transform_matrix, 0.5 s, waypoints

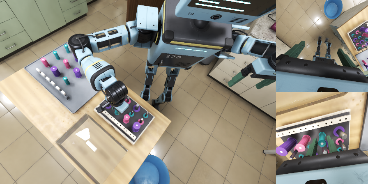R 433 -365 975, 1 0 -100, -62 -79 0, 32. L 412 128 1285, 0 0 -100, 0 -100 0, 110. Base. Camera 695 -343 1692, -46 11 -88, -1 99 13
right matrix: 0.786 -0.618 0.005 0.433 -0.618 -0.787 0.001 -0.365 0.004 -0.004 -1.000 0.975; gripper: 0.032
left matrix: 1.000 0.000 -0.001 0.412 0.000 -1.000 0.001 0.128 -0.001 -0.001 -1.000 1.285; gripper: 0.110
base: 0.000 0.000 0.000

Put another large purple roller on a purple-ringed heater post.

right matrix: 0.787 -0.617 0.005 0.392 -0.617 -0.787 0.000 -0.410 0.004 -0.004 -1.000 1.036
left matrix: 1.000 0.000 -0.001 0.412 0.000 -1.000 0.001 0.129 -0.001 -0.001 -1.000 1.285
